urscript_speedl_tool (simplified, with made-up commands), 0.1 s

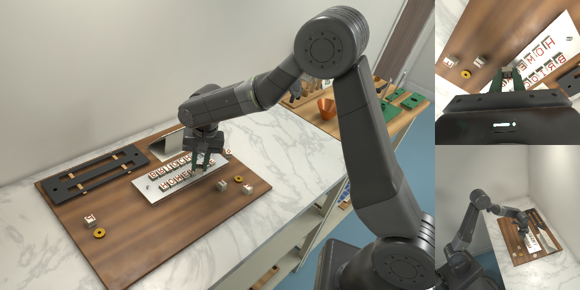R 45 688 739, 0 100 0, -100 0 -4, 21. Base. Camera 1588, 9 63 77, 99 -14 0

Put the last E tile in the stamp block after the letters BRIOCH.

speedl(in_tool([-0.065, -0.007, -0.001, 0.00, 0.00, -1.61]), a=5)
rq_move(255)
set_base([0.000, 0.000, 0.00])
